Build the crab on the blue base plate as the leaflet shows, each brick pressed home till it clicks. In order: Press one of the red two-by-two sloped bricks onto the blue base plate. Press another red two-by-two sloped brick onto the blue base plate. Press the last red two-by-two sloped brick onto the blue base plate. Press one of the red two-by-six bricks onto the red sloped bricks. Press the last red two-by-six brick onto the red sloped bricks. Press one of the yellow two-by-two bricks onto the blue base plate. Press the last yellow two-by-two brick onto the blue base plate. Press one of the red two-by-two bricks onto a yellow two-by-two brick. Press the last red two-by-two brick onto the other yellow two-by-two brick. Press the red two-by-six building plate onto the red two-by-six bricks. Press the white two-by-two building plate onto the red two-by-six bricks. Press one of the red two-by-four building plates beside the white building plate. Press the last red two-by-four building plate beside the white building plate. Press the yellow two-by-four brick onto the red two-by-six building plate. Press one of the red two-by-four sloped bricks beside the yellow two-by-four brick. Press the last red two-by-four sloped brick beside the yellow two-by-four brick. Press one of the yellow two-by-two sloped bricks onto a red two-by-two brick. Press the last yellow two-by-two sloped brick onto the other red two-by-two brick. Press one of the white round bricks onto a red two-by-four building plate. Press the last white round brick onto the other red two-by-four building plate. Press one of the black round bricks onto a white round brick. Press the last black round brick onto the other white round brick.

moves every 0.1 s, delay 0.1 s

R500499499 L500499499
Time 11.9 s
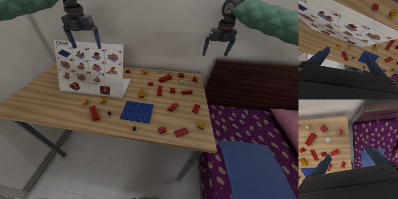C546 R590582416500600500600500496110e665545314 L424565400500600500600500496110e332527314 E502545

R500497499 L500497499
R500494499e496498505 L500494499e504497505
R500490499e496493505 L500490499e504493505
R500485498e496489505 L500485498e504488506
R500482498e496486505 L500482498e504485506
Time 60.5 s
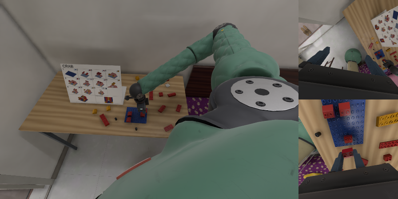C555 R490688356516599501498499600030e588579396 L330562311500600500578500563110e318524186 E461554

R492529482499505501500e477522500
R498520494e486511500
R500510500
hold
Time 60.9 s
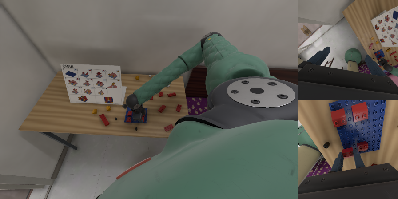C555 R486700348515599499506500600030e580588396 L330562311500600500578500563110e318524186 E461554

hold
hold
R501504500
R501509500
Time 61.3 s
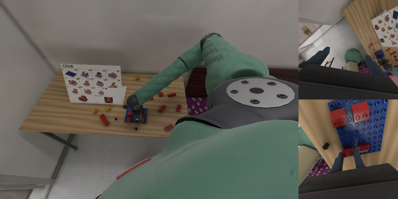C555 R486701348515599499506500600030e580589396 L330562311500600500578500563110e318524186 E461554

R501508499
hold
R501500498
R502500498
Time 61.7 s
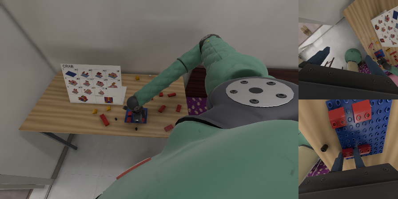C555 R486704348515599499506500600030e579590396 L330562311500600500578500563110e318524186 E461554

R502500499
R502501501
R501501501
R500503500
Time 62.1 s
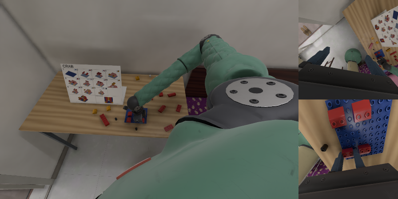C555 R487704348515599499506500600030e580590396 L330562311500600500578500563110e318524186 E461554

R500506499
R500508499
hold
hold
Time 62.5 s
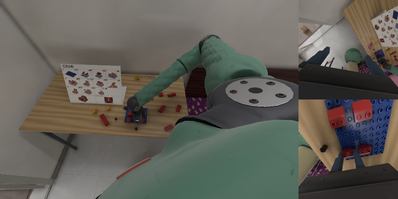C555 R486705348515599499506500600030e579591396 L330562311500600500578500563110e317524186 E461554

R501503500
R501500500
hold
R501500499
hold
